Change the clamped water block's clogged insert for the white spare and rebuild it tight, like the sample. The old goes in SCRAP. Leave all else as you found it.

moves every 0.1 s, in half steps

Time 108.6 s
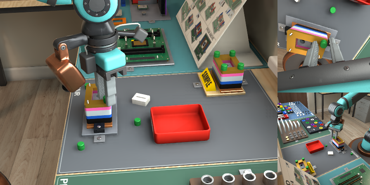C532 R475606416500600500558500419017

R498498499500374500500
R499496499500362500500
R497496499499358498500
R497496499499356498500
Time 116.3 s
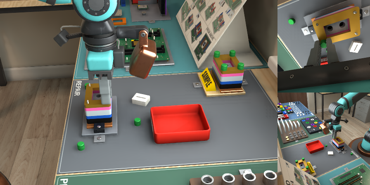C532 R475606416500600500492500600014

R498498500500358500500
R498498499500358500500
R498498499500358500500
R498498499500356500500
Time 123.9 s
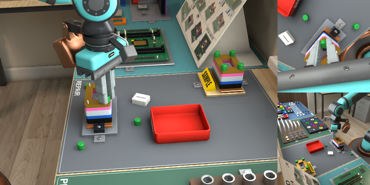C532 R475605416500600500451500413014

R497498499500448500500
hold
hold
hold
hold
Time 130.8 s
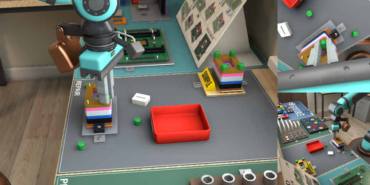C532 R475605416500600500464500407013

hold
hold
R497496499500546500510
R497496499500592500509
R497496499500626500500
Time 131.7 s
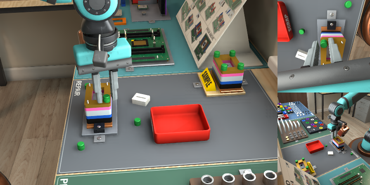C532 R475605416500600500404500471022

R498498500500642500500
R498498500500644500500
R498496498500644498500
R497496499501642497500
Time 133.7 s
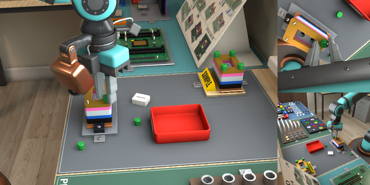C532 R475605416501600500572500431022

R499498499499554501500
hold
hold
hold
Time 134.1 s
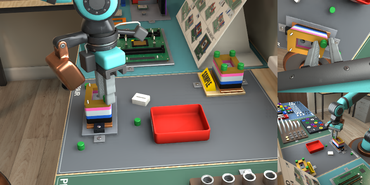C532 R475605416500600499554500416022

hold
R497498501500454500478
R497498501500408500500
R498498499500372500500
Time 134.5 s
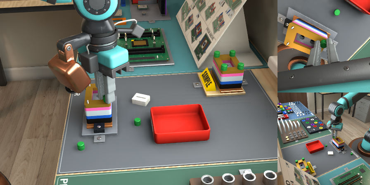C532 R475605416500600499570500429014

R499496499501362499500
R497496499502358499500
R497496499500358500500
R498496500500358500500
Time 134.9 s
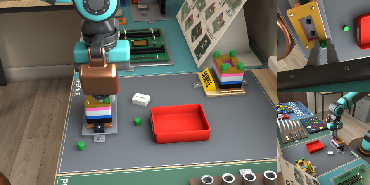C532 R475605416500600500599500511014

R498496500500358500500
R498496500500358500500
R498496499500356500500
R498496499500356500500
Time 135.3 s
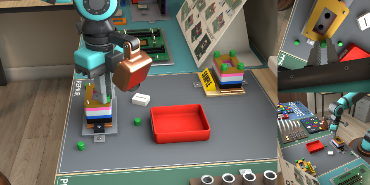C532 R475605416500600500567500574014

R499496499500358500500
R499496498500358500500
R498496501502358499500
R498496500502358500500
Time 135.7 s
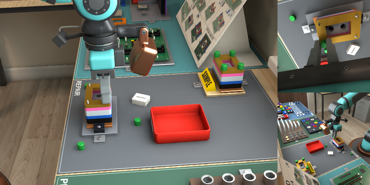C532 R475605416500600500481500598014

R498494500502358500500
R498494499500358500500
R498494499500356500500
R498494499500356500500
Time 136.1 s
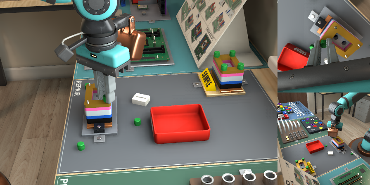C532 R475605416500600500421500562014

R497494500500356500500
R497494499500358500500
R498494500500358500500
R498494500500358500500
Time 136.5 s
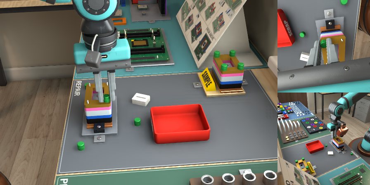C532 R475605416500600500403500474014

R498494500500358500500
R498494499499358502500
R498494499499364502500
R499494499500402500500
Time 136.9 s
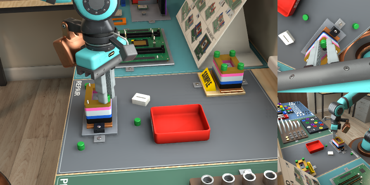C532 R475605416500600500451500413014

R497494499500446500500
hold
hold
hold
hold
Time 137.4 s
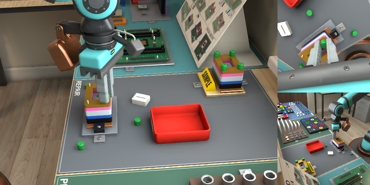C532 R475605416500600500464500407014

R499488498500530500500
R501478497500562500500
R512474486500596500500
R525478475500616500500
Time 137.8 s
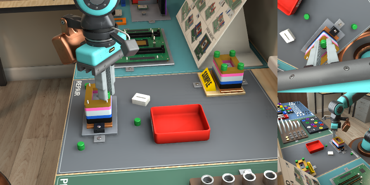C532 R475602415500600500440500420014

R535486466500626500500
R537494463500632500500
R534500465501634498500
R533508466501636498500
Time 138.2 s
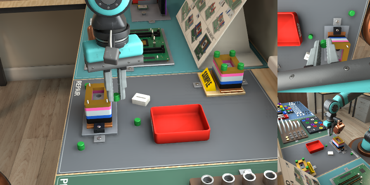C532 R481601410499600500402499482014

R528520471500636498500
R520532478498634500500
R511540485498634500500
R503546492500634500500
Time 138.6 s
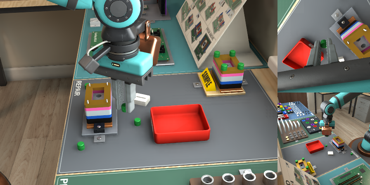C532 R486606406499600500417499556014

R501548497499636498500
R497548500499630499500
R497550501498608499500
R497554501500580500500
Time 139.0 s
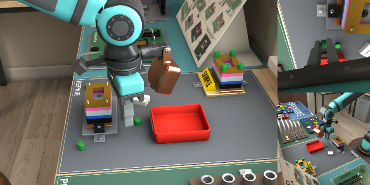C532 R486614406500600500477500597014

R498548500500548500500
R498538500
R498522498
R498510500
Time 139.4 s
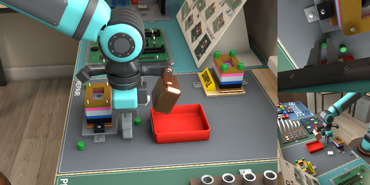C532 R486622406499600500498500600014

hold
R498498500
hold
hold
R498498498500500498513
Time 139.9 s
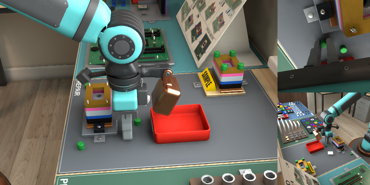C532 R486622406500600500498500600014

hold
hold
hold
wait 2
R498464500500500500540
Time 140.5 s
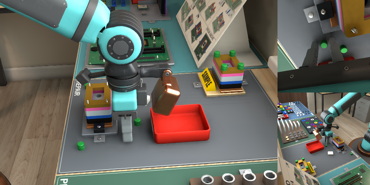C532 R486622405500600500498500600027

R498432500500498500540
R498398500500486500539
R494390504500470500500
R481410519500432500500
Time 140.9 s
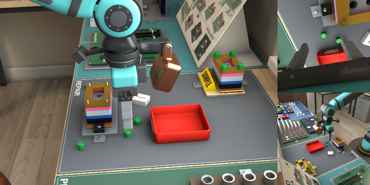C532 R485607406500600500487500599074

R464440539500396500500
R451468554500372500500
R443486562500362500500
R432494574502358501500
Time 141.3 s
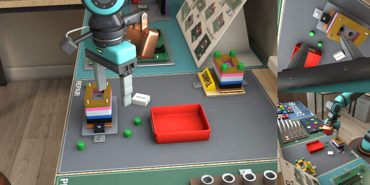C532 R478601415501600500425501566074

R424502583501360501500
R438518564501374502500
R463540536500396500500
R486568511500434500500
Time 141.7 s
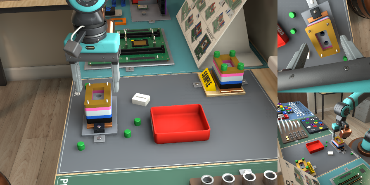C532 R469605424500600500400500503074

R496584502500466502500
R498576500
R498556500
R498530500
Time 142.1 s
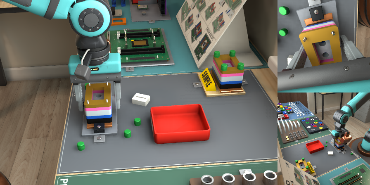C532 R469618425499600500400499494074

hold
hold
hold
R498498500500500498460
R498498500500500498460
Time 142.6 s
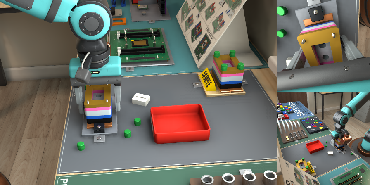C532 R469619425500600500400500494070

R498496500500500500460
R498496498500500500490
R498496498500500500490
R498496498500500500490
R498496500
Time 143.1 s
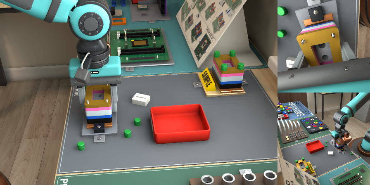C532 R469619425500600500400500494058

hold
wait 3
R498484500
R498470500
R498444498
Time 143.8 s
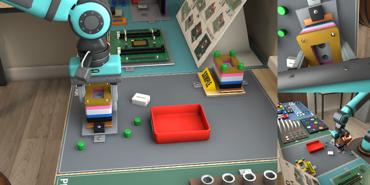C532 R469617425499600500400499494058

R498422498500504500500
R498410498500520498500
R500414508500540498500
R508438552500568498500
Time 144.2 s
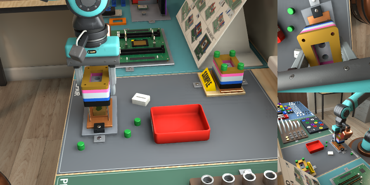C532 R469605425500600500400500501059

R517462604502594500500
R523482636502610498490
R525502640503618497460
R520504626501618497490
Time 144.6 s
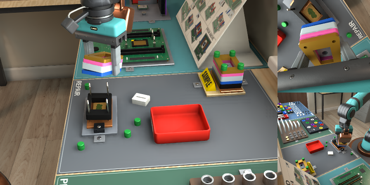C532 R472601440499600499411500546058

R516512615502618499490
R512540588501618499490
R505572558503614500500
R501592528503590499500
